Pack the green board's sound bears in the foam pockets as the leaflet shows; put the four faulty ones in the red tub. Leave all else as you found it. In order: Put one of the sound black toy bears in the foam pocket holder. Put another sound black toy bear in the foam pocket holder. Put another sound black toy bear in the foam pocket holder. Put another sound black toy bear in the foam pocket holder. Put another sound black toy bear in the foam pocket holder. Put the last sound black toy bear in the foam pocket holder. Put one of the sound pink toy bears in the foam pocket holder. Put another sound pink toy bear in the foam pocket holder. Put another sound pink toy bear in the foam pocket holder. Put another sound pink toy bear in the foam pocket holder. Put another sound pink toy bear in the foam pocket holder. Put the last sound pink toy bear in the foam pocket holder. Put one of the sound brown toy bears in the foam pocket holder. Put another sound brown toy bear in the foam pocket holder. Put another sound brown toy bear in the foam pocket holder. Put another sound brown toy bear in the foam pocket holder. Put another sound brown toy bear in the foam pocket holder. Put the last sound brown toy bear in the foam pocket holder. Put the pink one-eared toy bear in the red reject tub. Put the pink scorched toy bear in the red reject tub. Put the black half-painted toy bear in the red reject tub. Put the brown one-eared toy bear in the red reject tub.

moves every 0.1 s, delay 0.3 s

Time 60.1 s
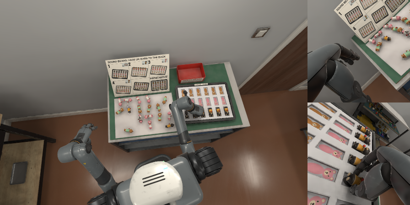C569 R571786340500600499599500485010t516528624i525565625m506545563r487542557e553756256 L409744290500600500494500400096t517513622i529394623m506393625r482393621e445756216

Rm500498507r500499505
Rt501498500m500499507r500499506
R500498500m500500506r500499505
R500490500
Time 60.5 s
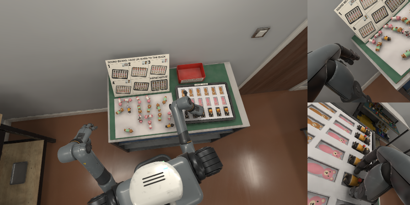C569 R571786340500600499599500485019t516522624i526570625m506544568r487541561e553756256 L409744290500600500494500400096t517513622i529394623m506393625r482393621e445756216

R498481499501499500500t500504500i500497500r500500502
R488478492501492500500t500505500i500495500
R478480486501484500500t500502500i500498500
R476489484502478500500t500506499i499494499m500500499r500500499
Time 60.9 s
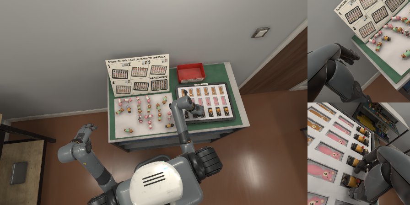C569 R570782340500600500599500486018t517522624i526570625m506543574r487540566e552756257 L409744290500600500494500400096t517513622i529394623m506393625r482393621e445756216

R479498486503474501500t500501500i500498500m500500501r500500501
R481503487503472502500t500504499i499495499m500500499r500500499
R482503489503472502500t500499500i500501500m500500501r500500501e534491469
R482503489502472502500e550487478
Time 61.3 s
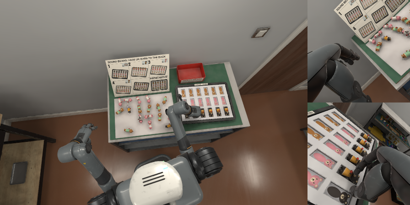C569 R561777334499600503599501516010t517528623i525565625m506544574r487540566e556755245 L409744290500600500494500400096t517513622i529394623m506393625r482393621e445756216

R482504489502472502500e548484480
R483503488502472503500e537482478
R482503488501472504500e531481479
R482503489501472504500e530480482
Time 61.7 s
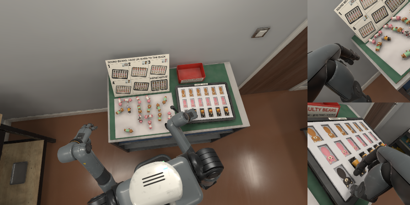C569 R553779330495600505583501555011t517527623i525565625m506544575r487540567e573750234 L409744290500600500494500400096t517513622i529394623m506393625r482393621e445756216

R482503490501472503500e530479486
R483503490501472503500e530479490
R482503489501472504500e530478494
R480503488500472504500
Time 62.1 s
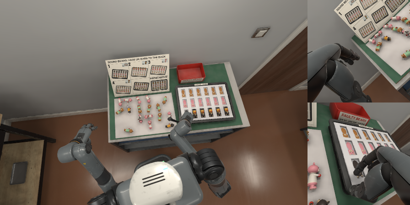C569 R545780325489599503554503584011t517527623i525566625m506544575r487540567e586742227 L409744290500600500494500400096t517513622i529394623m506393625r482393621e445756216

R479503488500474503500
R480503489500481503500
R483503490500490502500
R490502495500496501500
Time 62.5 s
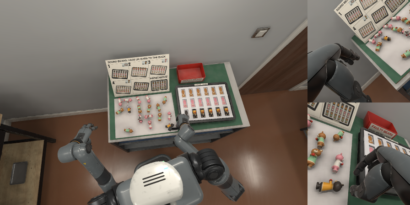C569 R537781319485599498516505599011t517527623i525566625m506544575r487540567e597734226 L409744290500600500494500400096t517513622i529394623m506393625r482393621e445756216

hold
R500500500
hold
R500500500
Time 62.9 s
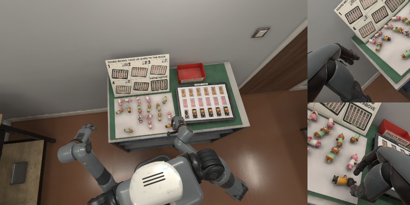C569 R532782317483598496506505600011t517527623i525566625m506544575r487540567e598733226 L409744290500600500494500400096t517513622i529394623m506393625r482393621e445756216

R494503502498500499500
R488506505496500499500
R482509508494500499500
R480511508492500498500
R486512505
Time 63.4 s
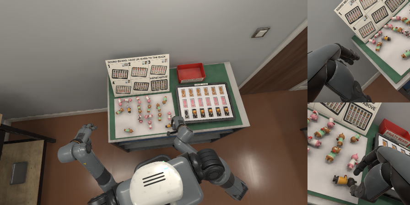C569 R530783317484599494506507600011t517527623i525566625m506544575r487540567e597736229 L409744290500600500494500400096t517513622i529394623m506393625r482393621e445756216

R495513501
R500513498
R502511496
R501506496
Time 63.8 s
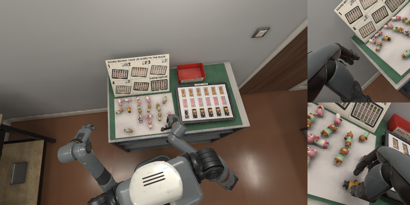C569 R524788319486598486506515599011t517527623i525566625m506544575r487540567e592742236 L409744291500600500494500400096t517513622i529394623m506393625r482393621e445756216

R501501495
R501498494e505495497
R502497492
R502497491
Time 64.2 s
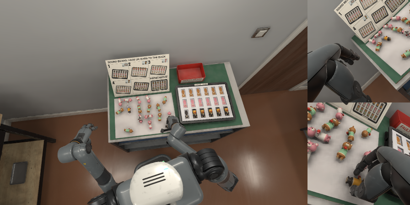C569 R524791318486598486506515599011t517527623i525566625m506544575r487540567e592741234 L409744290500600500494500400096t517513622i529394623m506393625r482393621e445756216

R502498491
R502500490
R502500490
R503500491
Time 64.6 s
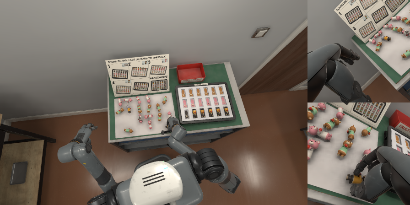C569 R525790314486598487506514599011t517527623i525566625m506544575r487540567e594739232 L409744290500600500494500400096t517513622i529394623m506393625r482393621e445756216

R502499491
R502495493
R503490496t500496500i500504500
R509486501504500501500
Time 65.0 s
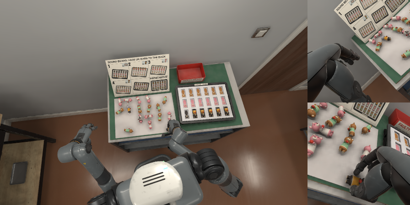C569 R526790310486598486506515599011t517527623i525566625m506544575r487540567e595736228 L409744290500600500494500400096t517513622i529394623m506393625r482393621e445756216

R515484504507500502500
R516486504507500502500
R511490503505500501500
R505495502
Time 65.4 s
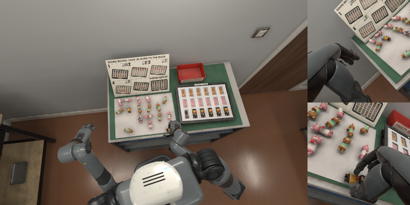C569 R529786310485598490506511599016t517524623i526569625m506544575r487540567e598732224 L409744290500600500494500400096t517513622i529394623m506393625r482393621e445756216

R501498501501500500500
hold
hold
R493506502500497500500
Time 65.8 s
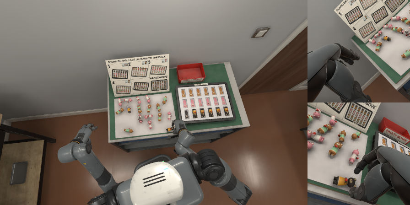C569 R533782311483599496506505600017t517523623i526569625m506544575r487540567e600729222 L409744290500600500494500400096t517513622i529394623m506393625r482393621e445756216

R486511504500495500500
R484513505500495500500
R486515504500496500500
R492518502500497500500
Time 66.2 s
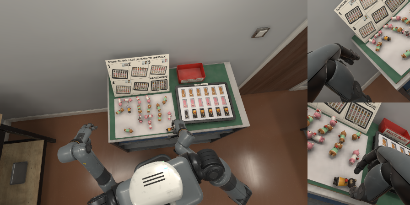C569 R530784311483599496503505600017t517523623i526569625m506544575r487540567e599731224 L409744290500600500494500400096t517513622i529394623m506393625r482393621e445756216

R497519499t500502500i500498500e500502504
R500516499t500504500i500496500e501501502
R501511500
Rt500504500i500496500
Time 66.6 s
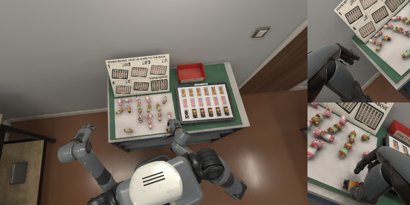C569 R526791313484599495498505600017t517523623i526569625m506544575r487540567e598734227 L409744290500600500494500400096t517513622i529394623m506393625r482393621e445756216

R500502500i500496500
Rt500503500i500496500
R500500500t500499500i500501500
Rt501503499i500497499m500500499r500500499
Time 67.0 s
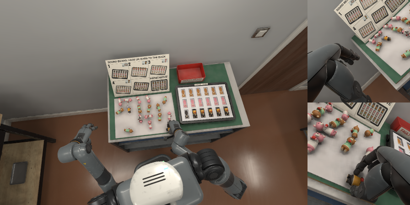C569 R526795313484599495498505600010t517528623i525565625m506544575r487540567e598734227 L409744290500600500494500400096t517513622i529394623m506393625r482393621e445756216

Rt501507499i500493498m500500497r500500497
R500498500t501509498i499490497
R500490500m500500497r500500497
R501480500500501500500t501509498i499491497m500500497r500500497
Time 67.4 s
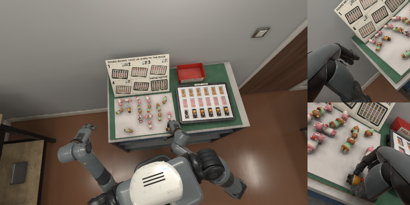C569 R526795313484599495498505600008t517529623i525563625m506544574r487540566e597734227 L409744290500600500494500400096t517513622i529394623m506393625r482393621e445756216

R504468503500507500500m500500497r500500497
R508462507500513500500m500500497r500500497
R511471509500520500500m500500497r500500497
R513484510500525500500e476515494
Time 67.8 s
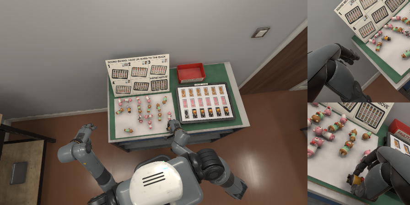C569 R527787313483599496502505600007t516529623i525562624m506544570r487540562e597734226 L409744290500600500494500400096t517513622i529394623m506393625r482393621e445756216

R514492511499528500500m500500497r500501498e472517497
R515495512499529500500e469518500
R515498512500529499500
R514499512500528499500m500501498r500501499
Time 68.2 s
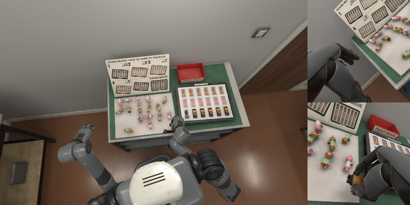C569 R532778317482598501535505593007t516530623i525562624m506544566r487540559e588739224 L409744290500600500494500400096t517513622i529394623m506393625r482393621e445756216

R513500511500528500500e479516516
R514500511500528500500e486514522
R515499512500528499500e488514526
R514499513499528499500e483513526
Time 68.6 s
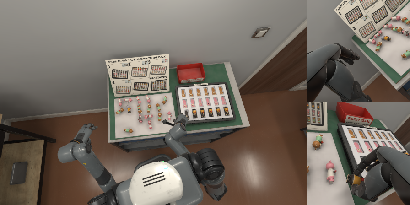C569 R538777322484598508570506571008t516530623i525562624m506545564r487542557e576746226 L409744290500600500494500400096t517513622i529394623m506393625r482393621e445756216

R514499513499528500500e476513523
R514499512500528500500e471512521
R514499511500528499500e470511521
R514499512500528499500t503509498r500501499e470508524
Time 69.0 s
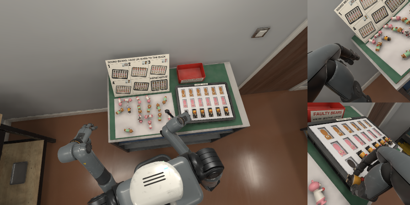C569 R545776328489598514593506536008t516530623i525562624m506545564r487542557e569752237 L409744290500600500494500400096t517513622i529394623m506393625r482393621e445756216

R517501516500527500500e468506524
R520504518500525500500e465504523
R518507515500516500500e481502517
R513509510500506499500e503501511
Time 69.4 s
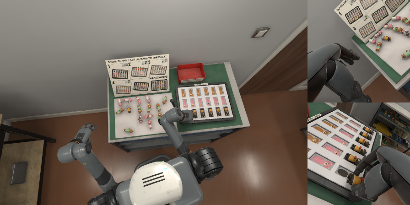C569 R551776334495598517600505496008t516529623i525562624m506545564r486543556e556755246 L409744290500600500494500400096t517513622i529394623m506393625r482393621e445756216

R508505505500501499500e509500506
R503501501
hold
hold
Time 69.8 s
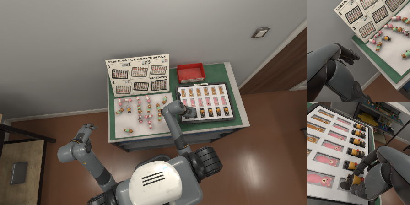C569 R557779338498599517598505481008t516529623i525562624m506545564r486543556e552756251 L409744290500600500494500400096t517513622i529394623m506393625r482393621e445756216

R499507501500498500500
R499513501500497500500
R499515500500497500500
R500514500500497500500t502507498i500493498
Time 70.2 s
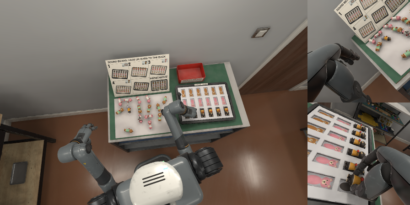C569 R557780339498599517598505482008t516529623i525562624m506545564r486543556e553756251 L409744290500600500494500400096t517513622i529394623m506393625r482393621e445756216

R500510500t501502500i500498500
R500505500t500499500i500501500
Rt500499500i500501500
Rt500498500i500502500
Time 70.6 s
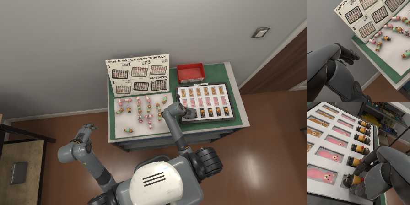C569 R557786339498599517599505486008t517529623i525563625m506545564r486543556e554756249 L409744290500600500494500400096t517513622i529394623m506393625r482393621e445756216

R500500500t500498500i500502500
Rt500495500i500505500m500500502r500499502
Rt500495500i500505500m500499506r500499505
Rm500500506r500499505
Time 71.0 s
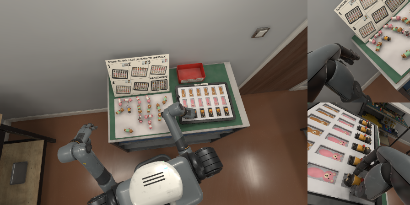C569 R557787339498599517599505486012t516527623i525565625m506545564r486543556e554756249 L409744290500600500494500400096t517513622i529394623m506393625r482393621e445756216

Ri500502500m500500506r500499505
R500498500m500500505r500499505
R500490500i500501500m500500504r500499505
R497481501500499500500t501503500i500498500m500500503
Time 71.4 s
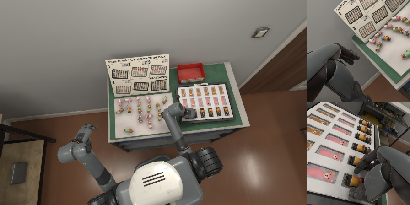C569 R557787339498599517599505486019t516522623i526570625m506544570r487541562e554756249 L409744290500600500494500400096t517513622i529394623m506393625r482393621e445756216

R481477504500497500500t501505500i500496500
R464479508499495500500e478500516
R454488511497490499500t500501500e476499517
R453497512496485499500t500505499i500495499m500500498r500500498e484499515
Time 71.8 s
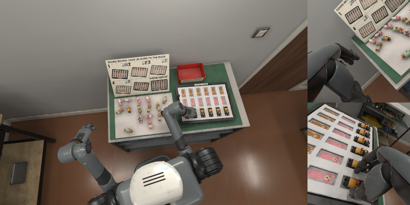C569 R554780339497599517599505488015t517525623i526569625m506544575r487540567e552756251 L410744290500600500494500400096t517513622i529394623m506393625r482393621e445756216

R458502511496482499500t500499500i500499500m500499500r500499500e494500514
R463502509496482499500t500503499i500497499m500500499r500500499e500500515
R465502508496482499500t500499501i500501501m500500501r500500501e502499516
R465502509497482498500t500502500i500498500e500499516
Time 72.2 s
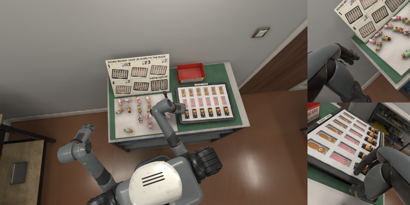C569 R534777344496599511600503507009t517528623i525564624m506544574r487540566e545756258 L409744290500600500494500400096t517513622i529394623m506393625r482393621e445756216

R465502509497482498500t500505499i499495499m500500498r500500498e497498515
R465502508497482498500t500499500i500501500m500500501r500500501
R465502508497482498500m500500501r500500501
R465502508497483498500
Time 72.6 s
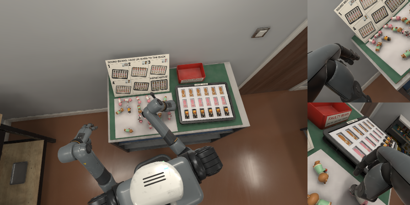C569 R520778348497600505594501533007t517530623i525562624m506544574r487540566e545755265 L409744290500600500494500400096t517513622i529394623m506393625r482393621e445756216

R465501508497483498500
R465501508498482497500
R464502509498482497500
R464502508498482497500
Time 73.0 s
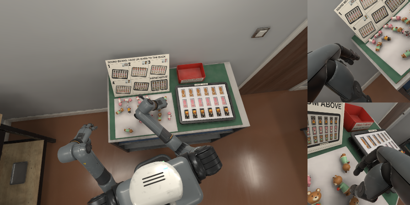C569 R505779351501600499583500556010t517528623i525565625m506544575r487540567e541753272 L409744290500600500494500400096t517513622i529394623m506393625r482393621e445756216

R465501508498482497500
R465502508499482497500
R465502508499483497500
R464502507499483496500e489491518
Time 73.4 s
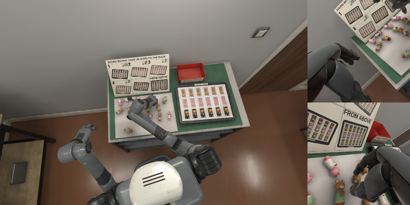C569 R489780355507600497565498576011t517528623i525565625m506544575r487540567e536751278 L409744290500600500494500400096t517513622i529394623m506393625r482393621e445756216

R461502507499482496500e492488524
R460502509500482497500e489486524
R457502510500485498500e483482524
R455502509500488498500e477478523
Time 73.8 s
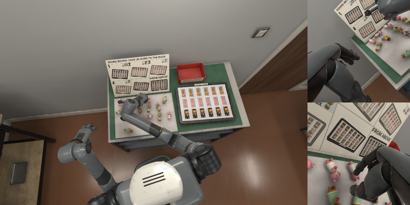C569 R474781358514599498543496590011t517528623i525565625m506544575r487540567e531747286 L409744290500600500494500400096t517513622i529394623m506393625r482393621e445756216

R464501508500493499500e479479519
R476501505e485483513
R488500502500499501500e493491507
hold
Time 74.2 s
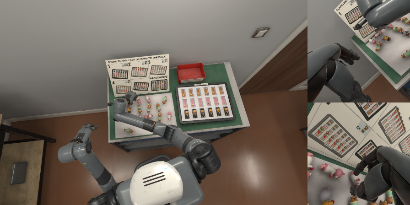C569 R457782362518598500526495596011t517528623i525565625m506544575r487540567e522738296 L409744290500600500494500400096t517513622i529394623m506393625r482393621e445756216

hold
hold
R492505506t500497500i500503500e492491505
R484511512500501500500e482482509
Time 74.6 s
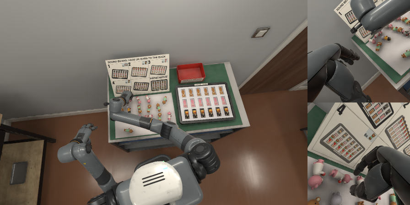C569 R454782363518598500525495597011t517528623i525565625m506544575r487540567e520735298 L409744290500600500494500400096t517513622i529394623m506393625r482393621e445756216

R483514513e479478509
R487515511e481481505
R493517506e487487502
R498518501t500503500i500498500e493493501
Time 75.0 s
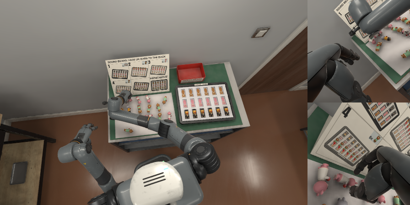C569 R449786367518598500526495596014t517525623i525568625m506544575r487540567e514729300 L409744290500600500494500400096t517513622i529394623m506393625r482393621e445756216

R501515500t500505500i500496500e496497500
R500511500i500496500e497498500
Rt500504500i500496500
R500501500t500503500i500496500
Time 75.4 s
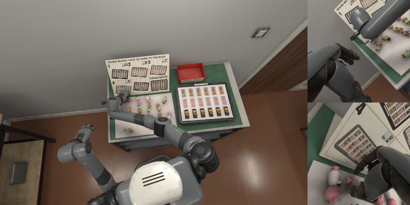C569 R447793368518598500526495596012t517527623i525566625m506544575r487540567e509725301 L409744290500600500494500400096t517513622i529394623m506393625r482393621e445756216

Rt500503500i500496500
Rt500501499i500498499
R500498500t501505499i500494498m500500498r500500498
R500490501t501509497i499491496m500500497r500500497
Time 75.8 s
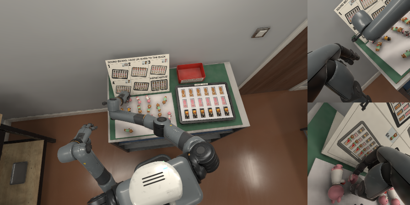C569 R447794368517598500526495596007t517530624i525563625m506544575r487540567e509725301 L409744290500600500494500400096t517513622i529394623m506393625r482393621e445756216

R500479498i499492497m500500497r500500497e512499513
R501471484t501510498i499491498m500500497r500500497e521505514
R502469468t502509498i499492498m500500497r500500497e523512507
R503479452m500500497r500500497e520518497
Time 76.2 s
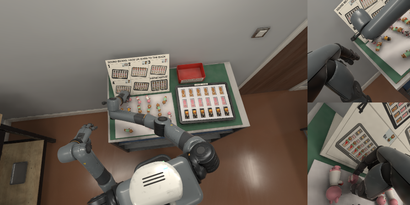C569 R447790368517598501526495596005t516531623i525561624m506544572r487540564e512725303 L409744290500600500494500400096t517513622i529394623m506393625r482393621e445756216

R503492443i499491497m500500497r500500497e515520489
R502500443e510519485
R501504450m500500497r500501497
R501513464
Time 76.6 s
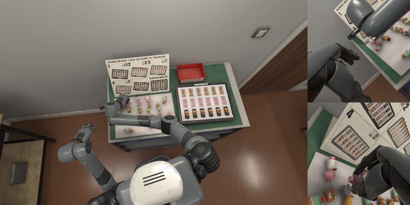C569 R448781350517599501526495596005t516531623i525562625m506544568r487540560e521732303 L409744290500600500494500400096t517513622i529394623m506393625r482393621e445756216

R500523478m500500497
R500525490499501500500t503509498m500501498r500501499
R500522497
R500516500
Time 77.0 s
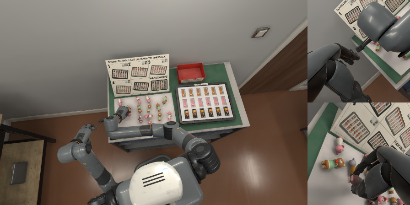C569 R448786334517598501526494596005t516531623i525562625m506544565r487541557e523738297 L409744290500600500494500400096t517513622i529394623m506393625r482393621e445756216

R500511500t502507498i500493498
R500505499t501502499i500498499
Rt500499500i500501500
Rt500499500i500501500
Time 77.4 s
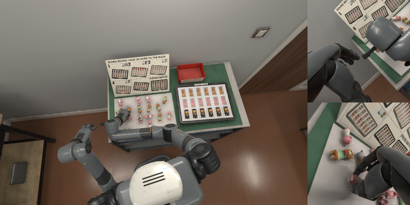C569 R448794334517598500527495596006t516531623i525562625m506545564r487542557e522739295 L409744290500600500494500400096t517513622i529394623m506393625r482393621e445756216

Rt500498500i500502500
Rt500498500i500502500
Rt500496500i500504500
Rm500499504r500499503
